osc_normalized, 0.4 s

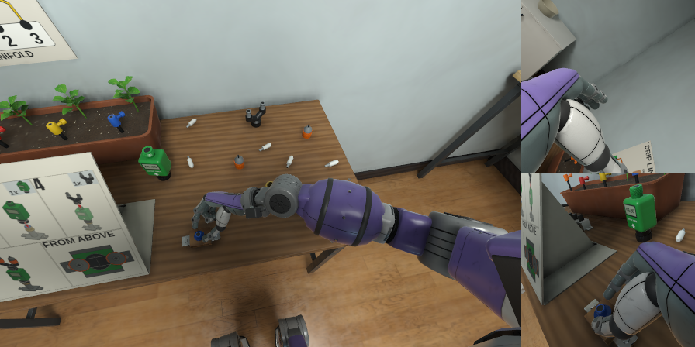R 349 82 40, -39 65 -65, 86 51 0, 15, tips 16 26 125, 16 68 126, 6 44 75, -10 40 66. L 351 397 668, 95 30 -11, 32 -93 20, 96, tips 15 12 123, 21 -106 124, 4 -106 125, -13 -107 122. Base. Head -13 58. Camera 153 -15 561, 52 -12 -85, -22 -97 0

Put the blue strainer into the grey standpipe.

[-0.014, 0.020, -0.018, 0.000, 0.000, 0.000, 0.92, -0.005, 0.038, 0.000, 0.001, -0.036, 0.001, 0.000, 0.000, 0.000, 0.000, 0.000, 0.000, 0.000, 0.000, 0.000, 0.000, 0.000, 0.000, -1.00, 0.000, 0.000, 0.000, 0.000, 0.000, 0.000, 0.000, 0.000, 0.000, 0.000, 0.000, 0.000, 0.000, 0.000, 0.000, 0.000, 0.000]
